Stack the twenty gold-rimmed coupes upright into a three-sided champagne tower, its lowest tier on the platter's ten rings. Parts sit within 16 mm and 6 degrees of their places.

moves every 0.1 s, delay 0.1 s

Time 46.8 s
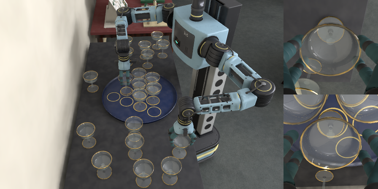C544 R471744540500600500501500400091t518446631i519553631m481553631r481447631e470685616 L541745427500600500600500506070t519543631i519457631m481456631r481542632e617680438

R494469502 L494463515500497500500
R482466504 L488462530500493500500
R468468505 L482469547500490500500
R454475507 L477478559500487500500
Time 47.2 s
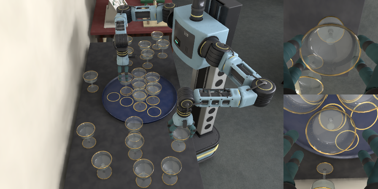C544 R468735540500600500501500400091t518446631i519553631m481553631r481447631e470682617 L539734432500600500600500510070t519543631i519457631m481456631r481542632e616679438

R445484508 L474488566500486499500
R440493509 L473497569500485500500
R438500509e499496493 L473503570501485500500
R437506509 L474507571501485500500e445485489
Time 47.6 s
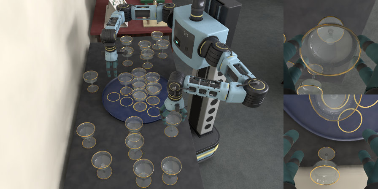C544 R452730542501600500501500400091t518446631i519553631m481553631r481447631e469680617 L531730451500600499597500524070t519543631i519457631m481456631r481542632e607676434

R438509509 L474509571501484500500
R439510509 L474509571501484500500
R444510509 L476509567501484501500
R451509508 L479509562501485501500
